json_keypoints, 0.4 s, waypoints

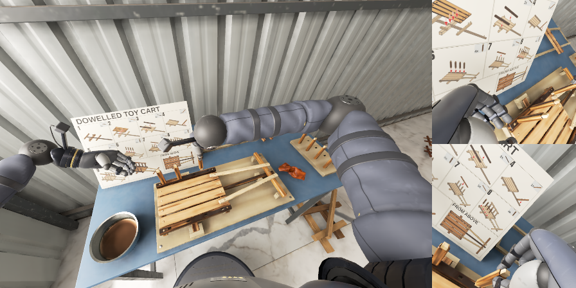R 463 13 174, 0 0 -100, 98 22 0, 0, tips 15 36 124, 16 56 125, 7 45 63, -10 43 56, -22 41 51. L 442 263 152, -49 -77 -41, -84 29 47, 20, tips 15 -29 124, 21 -64 126, 4 -64 125, -12 -65 122, -28 -67 110. Base. Camera 130 -9 579, 68 -8 -73, -11 -99 0
{"right": {"points": [463.3, 13.7, 294.0, 453.5, 11.3, 174.1, 473.1, 15.6, 174.0], "thumb": [15.0, 36.2, 124.1], "index": [16.2, 56.0, 125.5], "middle": [6.6, 45.0, 62.7], "ring": [-9.7, 43.3, 55.6], "little": [-21.9, 41.3, 50.7]}, "left": {"points": [500.5, 355.4, 201.0, 425.0, 268.5, 161.5, 458.4, 257.1, 143.0], "thumb": [14.8, -29.5, 124.3], "index": [21.1, -64.3, 125.5], "middle": [3.8, -64.3, 125.4], "ring": [-12.2, -64.8, 121.7], "little": [-28.0, -67.1, 109.5]}, "base": [0.0, 0.0, 0.000]}

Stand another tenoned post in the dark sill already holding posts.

{"right": {"points": [456.7, 43.3, 280.2, 446.9, 41.6, 160.2, 466.5, 46.0, 160.2], "thumb": [16.1, 48.5, 120.1], "index": [17.9, 45.0, 121.2], "middle": [6.6, 45.0, 62.5], "ring": [-9.8, 43.5, 55.4], "little": [-21.6, 41.3, 50.8]}, "left": {"points": [500.4, 355.1, 201.4, 424.9, 268.2, 162.0, 458.4, 256.8, 143.3], "thumb": [14.6, -28.8, 124.8], "index": [21.1, -64.0, 125.8], "middle": [3.8, -64.3, 125.7], "little": [-27.9, -67.0, 109.5]}}
